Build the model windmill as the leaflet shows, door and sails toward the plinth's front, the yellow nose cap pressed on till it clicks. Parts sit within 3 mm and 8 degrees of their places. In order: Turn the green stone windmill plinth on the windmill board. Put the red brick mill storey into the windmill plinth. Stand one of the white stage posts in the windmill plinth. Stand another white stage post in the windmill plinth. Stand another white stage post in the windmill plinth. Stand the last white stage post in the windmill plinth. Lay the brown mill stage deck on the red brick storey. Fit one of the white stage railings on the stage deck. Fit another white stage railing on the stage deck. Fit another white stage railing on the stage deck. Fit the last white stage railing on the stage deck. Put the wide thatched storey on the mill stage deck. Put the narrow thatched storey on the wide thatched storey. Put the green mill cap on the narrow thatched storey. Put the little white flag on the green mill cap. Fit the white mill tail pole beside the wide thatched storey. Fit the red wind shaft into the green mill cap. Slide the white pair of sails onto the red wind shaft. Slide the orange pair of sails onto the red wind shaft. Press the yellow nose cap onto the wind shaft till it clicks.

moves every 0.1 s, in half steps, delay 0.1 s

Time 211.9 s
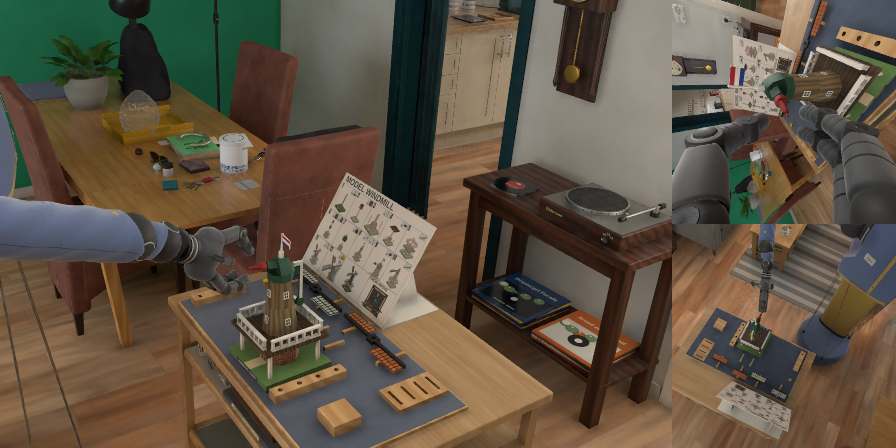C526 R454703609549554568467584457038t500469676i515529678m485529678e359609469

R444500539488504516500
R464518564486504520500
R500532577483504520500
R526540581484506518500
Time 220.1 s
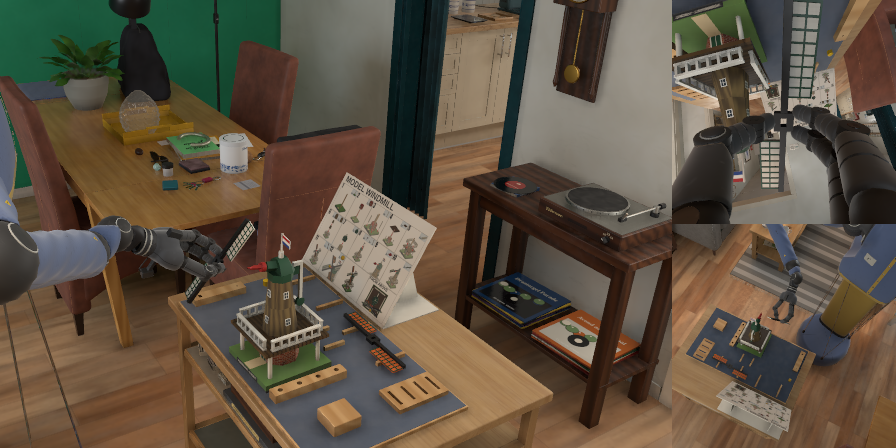C526 R437716632570550552456472586020t500477676i515520678m485521678e382633483

R549470403561520499500
R558474416556516501500
R553482436546512502500
R541492471526506499500
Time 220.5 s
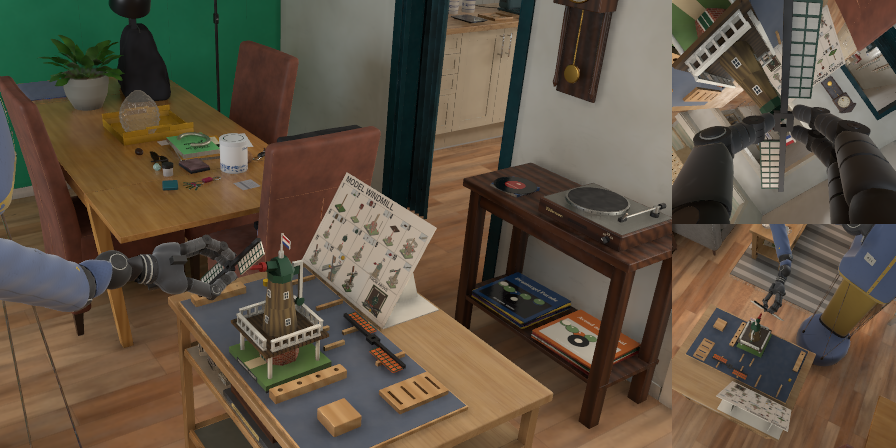C526 R448708611578525558470434569020t500477676i515520678m485521678e370624474

R526500499
R512500507501502498500
hold
hold
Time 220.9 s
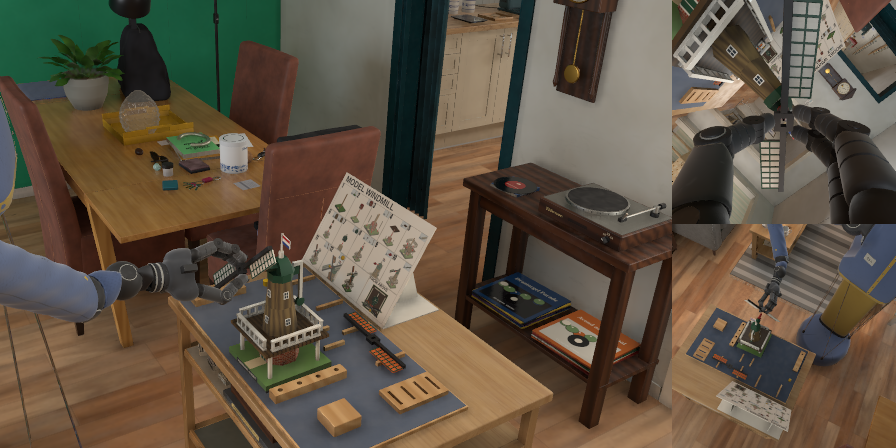C526 R453707609579520558471429564020t500477676i515520678m485521678e370624474

hold
R501498503498502499500
R506496506498504499500
R509496508499506502500e513500506
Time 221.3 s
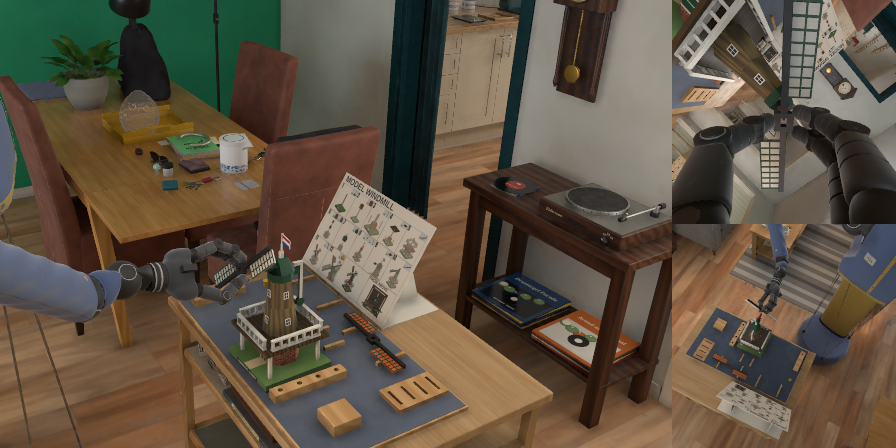C526 R453707609580520557472429565020t500477676i515520678m485521678e370625474

R511496509499508502500
R513496510497506501500
R512500512
R515500514500502500500
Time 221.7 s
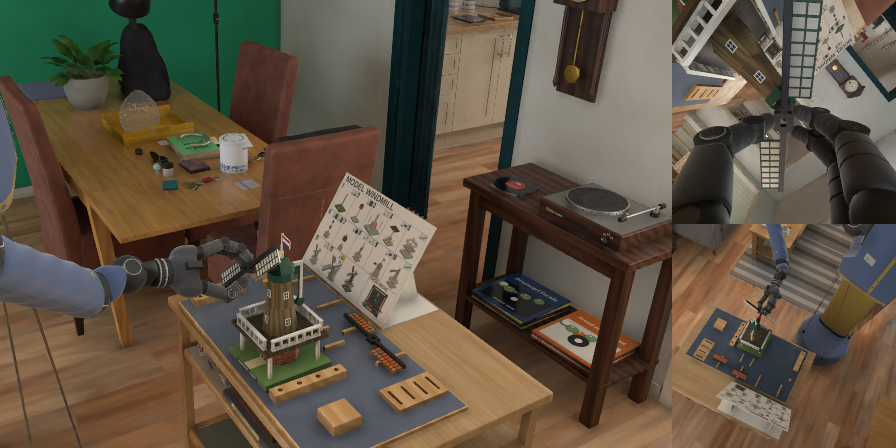C526 R456707610582522553475430567020t500477676i515520678m485521678e373626476

R517502518
R519502519
R517502518
R512500512
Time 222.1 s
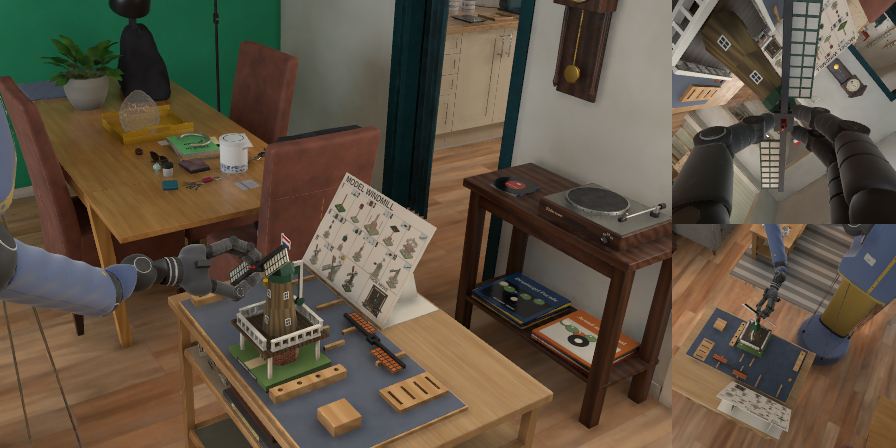C526 R461709614582521553476429566020t500477676i515520678m485521678e377629479

R506498509
hold
R502500504498502499500
R502500504
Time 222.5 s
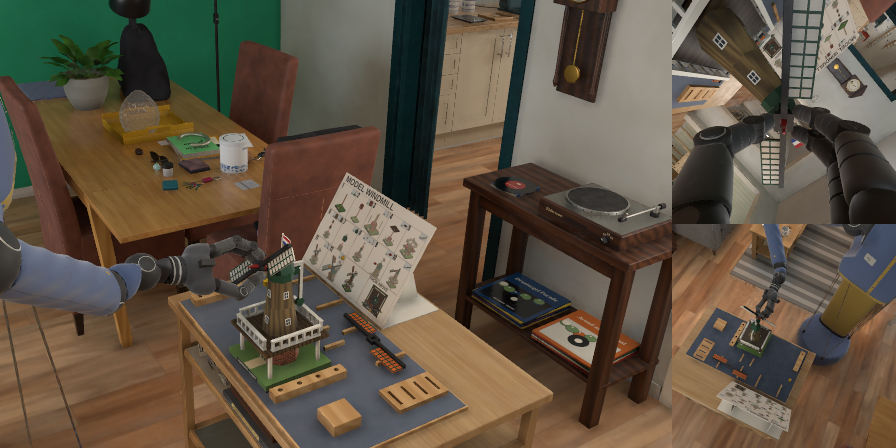C526 R462709615582521553476429566020t500477676i515520678m485521678e378630479

hold
R501498503
R496498500
R490496497
R485494491
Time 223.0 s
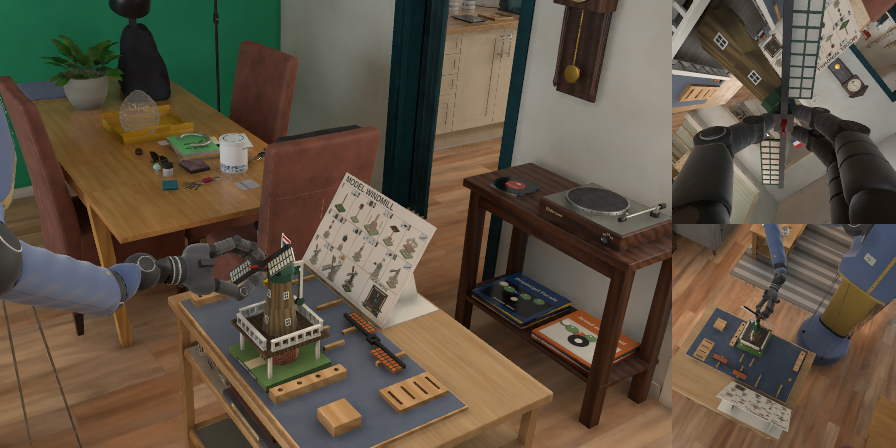C526 R462709615583522552476430567020t500477676i515520678m485520678e378631480

R478492487
R473490486
R475490487
R478492487
